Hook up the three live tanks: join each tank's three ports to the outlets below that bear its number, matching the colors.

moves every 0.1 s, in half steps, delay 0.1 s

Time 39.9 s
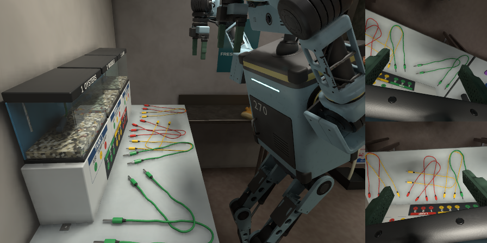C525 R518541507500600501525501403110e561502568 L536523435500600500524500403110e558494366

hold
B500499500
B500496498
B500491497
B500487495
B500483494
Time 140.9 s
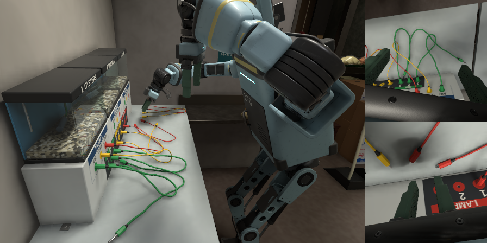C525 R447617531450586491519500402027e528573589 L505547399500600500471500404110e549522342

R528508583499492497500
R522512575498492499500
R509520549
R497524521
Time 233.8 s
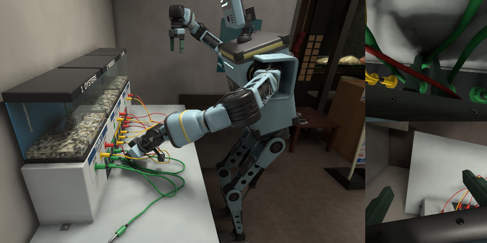C525 R492547591500600500548500412110e528521653 L440634436433570527463500407015e543562401

L498502503
L499502509
L499502513e494494503
L498502511500500500510e493494505
L499502509500500500507
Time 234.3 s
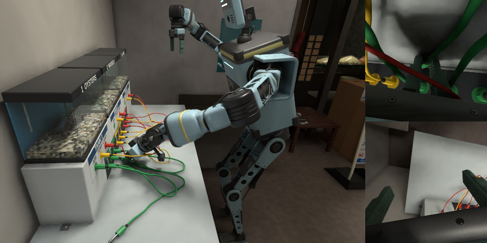C525 R491547591500600500548500412110e528521653 L440634438433570526463500407015e542561401

hold
L500502504500504500500
L495500504500510500500
L494500503499514497500
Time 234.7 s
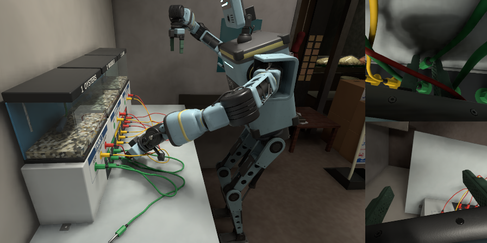C525 R491547591500600500548500412110e528521653 L440635439433570527462500407021e542561402

L493500505499514497500
L493498505500512500500
L493500505500510500500
L494500503500506500500
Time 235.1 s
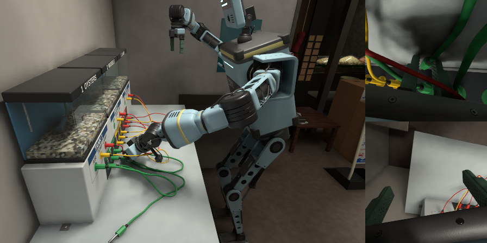C525 R492547591500600500548500412110e528521653 L439635440438570534452500412022e541564402

hold
L496498500500500500500
L496498500500500500479
hold
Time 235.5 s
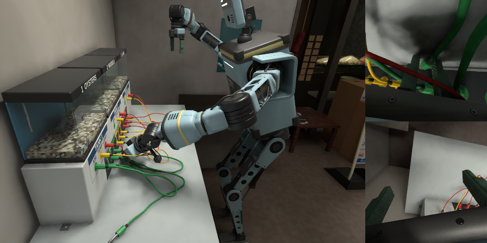C525 R492547591500600500548500412110e528521653 L439635440438571535450500413022e541565403

hold
hold
hold
hold
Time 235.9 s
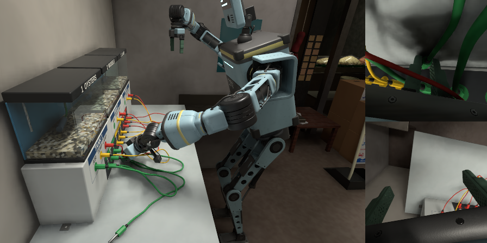C525 R492547591500600500548500412110e528521653 L439635440439571535450500413015e541565403

L510498494500494500500e503480495
L523496488499490497500e511466488
L534494485499488497500e522468482
L539494485498486496500
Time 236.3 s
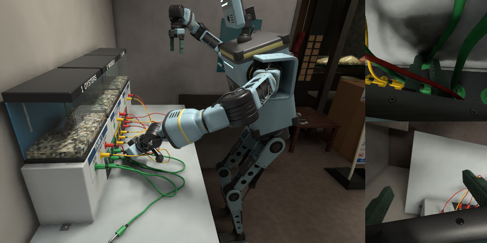C525 R491547591500600500548500412110e528521653 L441634439438571533453500412015e542561401

L534492489499484495500
L525492493499482495500
L519496495497480494500
L517494494497480494500
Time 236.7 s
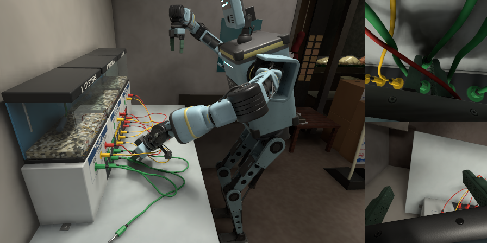C525 R492547591500600500548500412110e528521653 L448633436437573525464500407015e546556398

L518494497500482493500
L518492497499482495500
L518490497499480495500
L517484498499480495500
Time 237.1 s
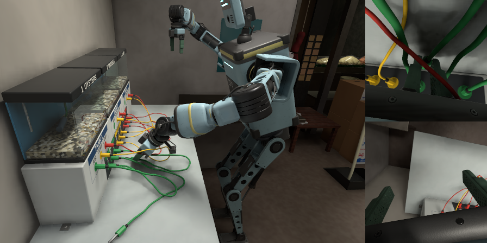C525 R491547591500600500548500412110e528521653 L452632435438577515477500403015e549556397

L513464501500484496500
L507440504499486497500
L502428508500488500500e509472496
L497426512499490502500e503472499
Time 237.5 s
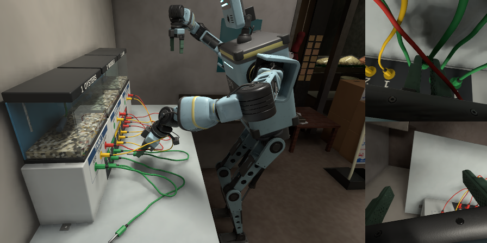C525 R491547591500600500548500412110e528521653 L455622435439579505491500400015e552552395

L494424518499490502500e499472502
L491424523501490503500e492474507
L490436522500492504500
L494460515501494503500
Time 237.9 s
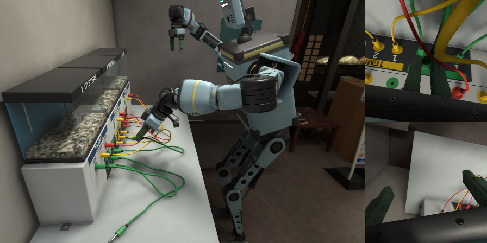C525 R491547591500600500548500412110e528521653 L454605439437577501499500400015e551547396

L498480508
hold
hold
hold
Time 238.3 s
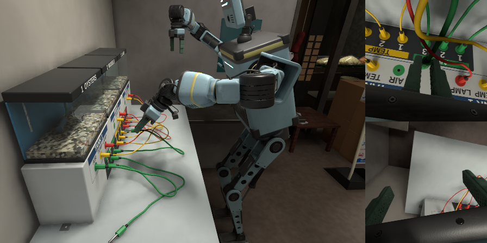C525 R491547591500600500548500412110e528521653 L453602441436577500501500400015e550546397

hold
hold
L498496515
L497492533499500502500
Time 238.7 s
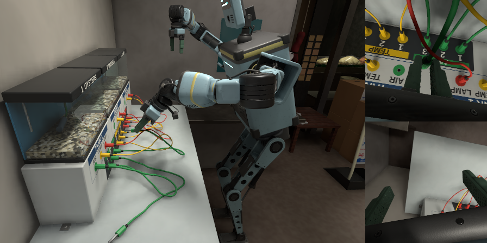C525 R491547591500600500548500412110e528521653 L453602441436577500501500400015e550546397

L495486557499498502500
L493484577499498502500
L491484592499498502500e443480539
L490486598501498503500e438480547
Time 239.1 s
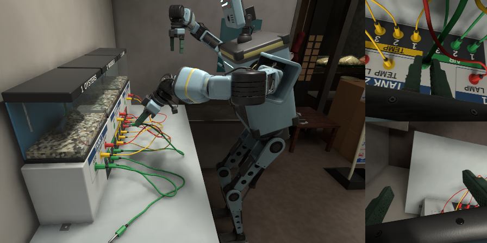C525 R491547591500600500548500412110e528521653 L452599452435576499501500400015e544545401

L489490600500498504500e437484554
L486494600500498504500e434488561
L485502598501498503500e436494567
L484502599501498503500
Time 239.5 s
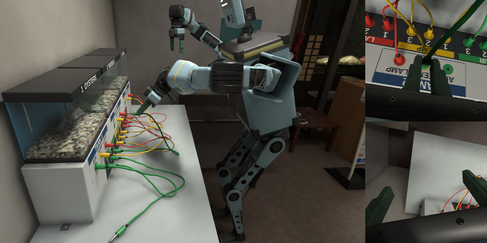C525 R491547591500600500548500412110e528521653 L449597477433574498503500400015e526541416

L484500599500498504500
L486502600500496504500e444498585
L484502599
L484500599500498504500
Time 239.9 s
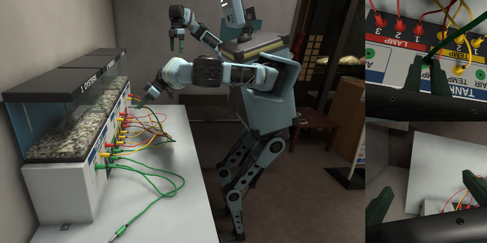C525 R491547591500600500548500412110e528521653 L447598496431573496505500400015e517541430

L485502598
L484506588501498503500e470506584
L480514571501498503500
L479522552
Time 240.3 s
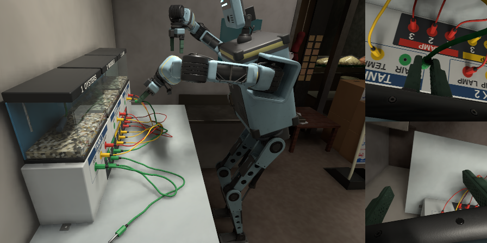C525 R491547591500600500548500412110e528521653 L443599519430571495507500400015e507543453

L479526529499500502500
L481526510
L488516500
hold
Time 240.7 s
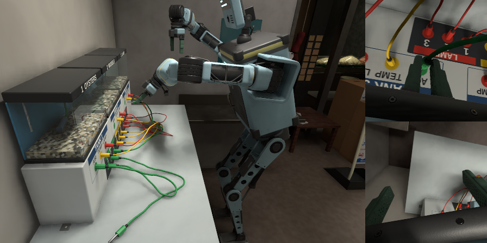C525 R491547591500600500548500412110e528521653 L439604525429570494507500400015e506547458

L500502500
hold
hold
hold
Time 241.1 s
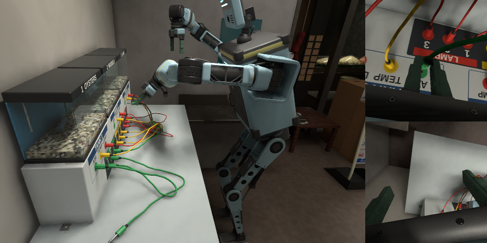C525 R491547591500600500548500412110e528521653 L438605525429570495507500400015e506548458

L497496501501500503500
L496494500500500504500
L493494500
L488496500501498503500
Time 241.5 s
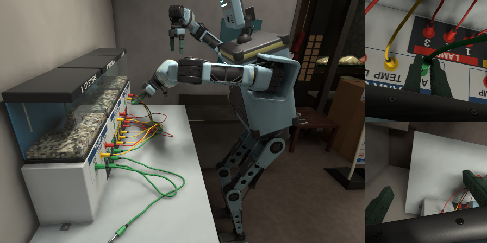C525 R491547591500600500548500412110e528521653 L438604525428569495507500400015e506547458

L486496501
L484500500
L482500499
L479498500e500496507
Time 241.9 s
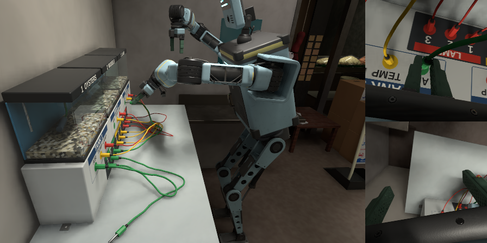C525 R491547591500600500548500412110e528521653 L435603524427569494508500400015e506548459

L478500499
L474498497
L467500497
L465500496
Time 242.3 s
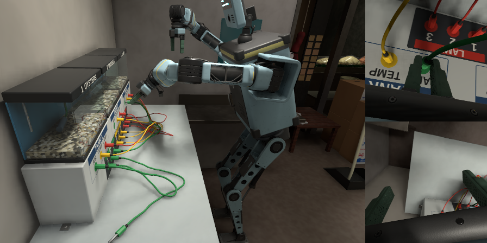C525 R492547591500600500548500412110e528521653 L431603524428570494508500400015e505548461

L459500495
L453500494
L453500494
L459500495
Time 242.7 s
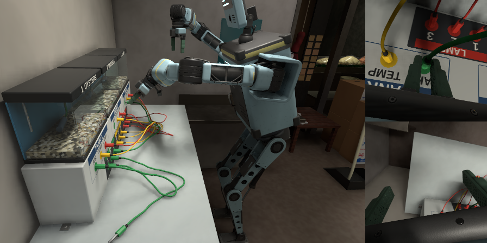C525 R493546591500600500548500412110e528521653 L430603524430571494508500400015e505549462

L477500496
L490500497
L494500499
hold
